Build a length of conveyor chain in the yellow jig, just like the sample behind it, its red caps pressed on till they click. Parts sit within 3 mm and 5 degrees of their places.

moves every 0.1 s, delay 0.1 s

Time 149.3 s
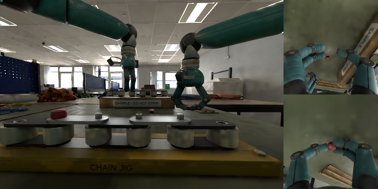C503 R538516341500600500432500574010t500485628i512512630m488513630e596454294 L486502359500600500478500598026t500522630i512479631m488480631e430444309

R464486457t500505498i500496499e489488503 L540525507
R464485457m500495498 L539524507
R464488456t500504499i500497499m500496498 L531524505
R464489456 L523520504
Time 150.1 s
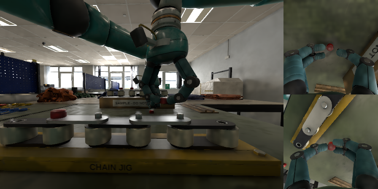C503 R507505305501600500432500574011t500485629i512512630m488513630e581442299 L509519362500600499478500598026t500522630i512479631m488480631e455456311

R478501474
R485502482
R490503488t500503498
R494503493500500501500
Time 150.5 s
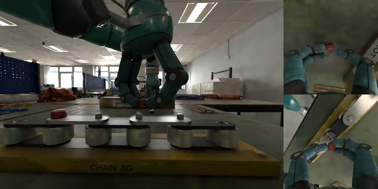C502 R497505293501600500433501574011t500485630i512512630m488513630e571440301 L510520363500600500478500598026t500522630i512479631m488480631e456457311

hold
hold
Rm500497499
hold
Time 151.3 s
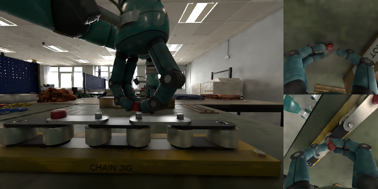C502 R495506291500600500432500574011t500485629i512512630m488513630e569440301 L510520363500600500478500598026t500522630i512479631m488480631e456457311

R500502499502500503500 L499505499
R500503499 L499508500
R500503499 L500510500
R500504500 L500510500
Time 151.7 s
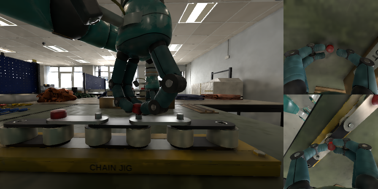C502 R495507291498600502433497574011t500485629i512512630m488513630e570441301 L509522362500600500478500598026t500522630i512479631m488480631e455458311

R500505500 L500507500
R500504500 L500504500
R500503500 L500503500
L500502500
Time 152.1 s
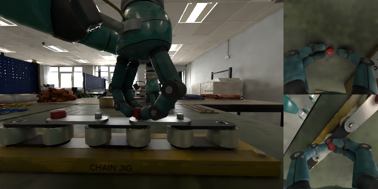C502 R495508291498600502433497574011t500485629i512512630m488513630e570442302 L509525362500600500478500598026t500522630i512479631m488480631e455459311

L500502500
hold
Lt500499500
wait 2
Rt500502499i500499499m500498499 Lt500495500i500505500m500505500
R500499500t500499500i500499500m500499500 L500501500
Rt500498500i500501500m500502500
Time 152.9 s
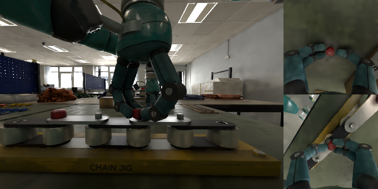C502 R495509291498600502433497574011t500485629i512513630m488513630e570442302 L509525362500600500478500598023t500521629i512480630m488480630e455459311

R500499500t500497500i500503500m500503500 Lt500497500i500505500m500505500
R500497500t500496500i500504500m500504500
R500495500t500495500i500507500m500506500 Lt500497500
R499492500499500499500 Lt500500499i500501500m500500499
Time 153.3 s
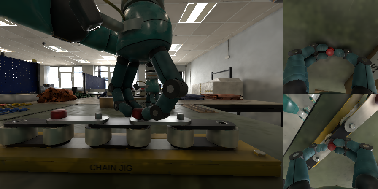C502 R495508291498600502433497574017t500482629i512515631m488516631e570441302 L509525362500600500478500598013t500516629i512486630m488486630e455459311

R499490501499500498500t500498500 L500500500t500497497i500503498m500502498
R498492502m500501500 L500496500t500494496i500505497m500505497
R496495505499500499500 L499492500m500504498
R493498508 Lt500494498i500506498m500506499
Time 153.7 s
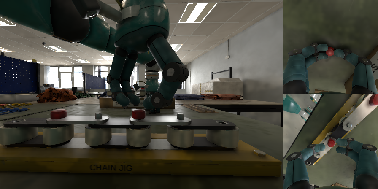C503 R495505291499600501432499574025t500478629i512520631m488521631e569440301 L509524362500600500478500598012t500515628i512486630m488487629e455459311

R491500510e492499501 L500498500m500506498
R493503508
R497505504 L500499500i500507497m500506497
R499507501
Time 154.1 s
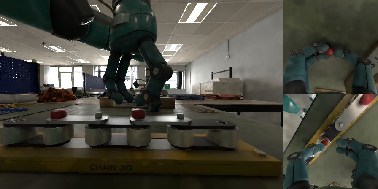C503 R492504295500600500433500574026t500478629i512521631m488521631e566440302 L509523362500600500478500598010t500514628i512487631m488487630e455458311

R500507500
R500507500 Lt500496499i500506497
R500509500 Lm500505497
Rt500499502 Li500505497
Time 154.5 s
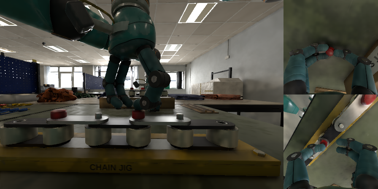C502 R492506295500600500433500574025t500479628i512521631m488521631e566441302 L509523362500600500478500598010t500514628i512487631m488487630e455458311

R499505501t500499504 L499500500t500497499
R499498501 L498494495
R501491501t500499505 L495488489
R510490500t500499503 L491485478m500504498
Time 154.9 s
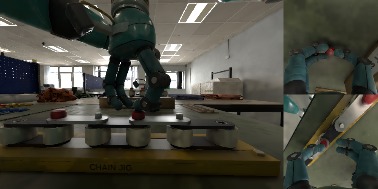C502 R492506295500600499433501574025t500479629i512521631m488521631e566441302 L509522361500600500478500598010t500515628i512487631m488487630e453457311

R521493499t500499500 L487484467t500497499
R535497498t500500499 L484484458e459473495
R547500498t500501498e547500485 L481485451
R557503498t500501499e556502478 L480486447
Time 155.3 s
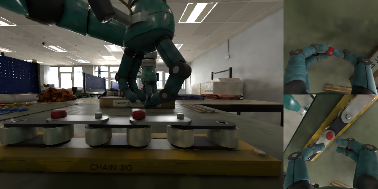C503 R500503295500600500432500574026t500478631i512521631m488521631e575440300 L503515348500600501478499598011t500515629i512487631m488487630e438447311

R563505497500500499500e561506471 L480486447
R564508496e562509464 L480487447
R565510495e560511456 L480489447499500500500t500497499i500504498
R565510494e555510448 L480490448
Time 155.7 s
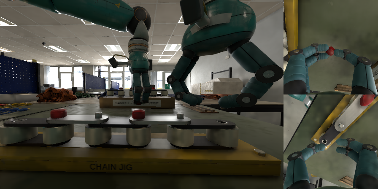C503 R527505293499600500433499574025t500479630i512521631m488521631e601442287 L494509326500600501478499598010t500515629i512487630m488488630e422438306

R565511493e551510440 L480492448
R564512492e544510434 L482495452499500500500
R563513491e535507430 L484498459
R558512491 L488501469m500503498
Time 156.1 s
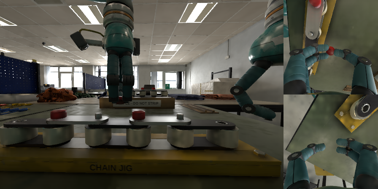C502 R555510290499600500432499574025t500479630i512521631m488521631e624447260 L485505304500600501478499598010t500515629i512487630m488488630e411432300

R550511492 L492503478
R539511494500500498500 L495504486t500498499
R528510496 L497504492
R517508497
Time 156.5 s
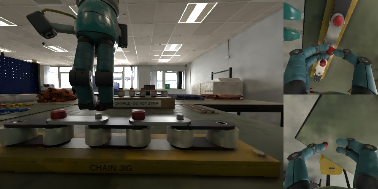C502 R576516286500600500432500574025t500479630i512521631m488521631e631448235 L480506293500600500478500598011t500515629i512487630m488488630e407431298

R509506498
R504503499
R501501500
hold
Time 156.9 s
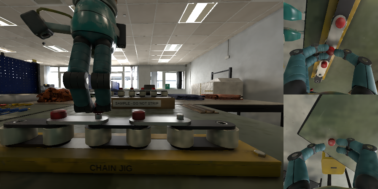C502 R581518284500600500432500574025t500479630i512521631m488521631e631448230 L480507293500600500478500598011t500516629i512488630m488488630e407431298

hold
hold
R500502501 L500501500494500497500
R500505501 L500502500490500495500
R499509501 L499503501493500497500
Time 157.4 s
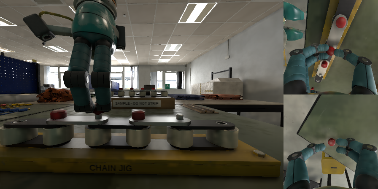C502 R581519285500600500433500574025t500479630i512521631m488521631e631448230 L480507292503600494478506597011t500516629i512488630m488488630e406432298

R500511500 L499504500497500499500
R501509499 L500505499
R500506500 L500505500t500496499
R499504500 L500504501
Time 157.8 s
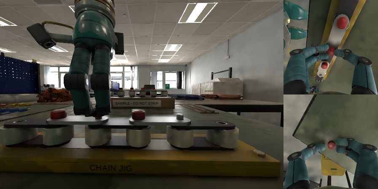C502 R581523285500600500433500574025t500479630i512521631m488521631e631449231 L480509292505599490478511597011t500516629i512488630m488488630e403435298

R500503500 L500503500
R500502500
hold
hold
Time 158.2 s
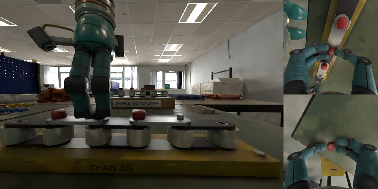C502 R581524285500600500433500574025t500479630i512520630m488520631e631449232 L480509292505599490478511597011t500516629i512487630m488488629e404435299

R500502500t500504500i500495500m500495500 Lt500498499i500502499m500502499
L500500500t500501500i500501500m500501500
Rt500504500m500495500 Lt500502500i500498500m500498500
R501500500t500503500i500496500m500495500 L500499500t500503500i500497500m500497500
L500498500501500501500t500503500i500495500m500495500
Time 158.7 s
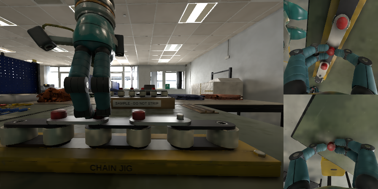C502 R581524285500600500433500574017t500482629i512516630m488516630e631449232 L480509292505599490478511597012t500517630i512487630m488488630e404435299

Rt500503500i500497500 L501496500503500501500t500505500i500493501m500493501
Rt500500499i500499500m500499499 L501492500505500502500t500503500
R500500501t500503498i500498499m500497498 L500490499506500503500
R499496501t500505496i500496497m500495497 L501492497505500502500
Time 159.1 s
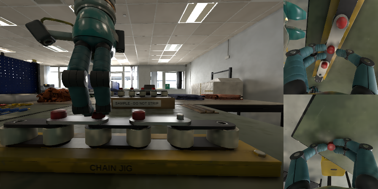C502 R581524285500600500433500574013t500484629i512514630m488514631e631449231 L480507292503600494478507597023t500521629i512481630m488482630e405433298

R498492500 L502495494504500502500
R493488501t500506497i500495498m500493497 L502498490
R486486502t500503500i500497500m500496499 L503500487
R473484504 L502502490
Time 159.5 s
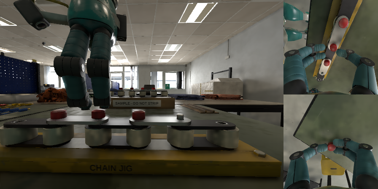C502 R580521285500600500433500574011t500485628i512513629m488513630e631448232 L481505290500600500478500598025t500522630i512480631m488480630e407430297

R461483506t500503499i500497499 L501505495
R449483507500500501500t500505498i500496498m500495498 L500507499
R441484507e476494565 L500507500
R438484506e466489568 L500507500e502501501
